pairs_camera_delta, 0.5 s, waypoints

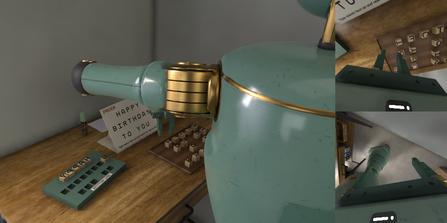R 608 -34 819, -3 89 46, 100 6 -6, 110. L -8 73 1071, -3 89 46, 95 -11 29, 31. Base. Camera 643, 3 -89 -46

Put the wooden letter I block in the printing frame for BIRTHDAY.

R: position x=+0 y=+0 z=+0 rotation rx=+0.0 ry=+0.0 rz=+0.1 | L: position x=+154 y=-8 z=+68 rotation rx=+1.5 ry=-30.9 rz=-16.3
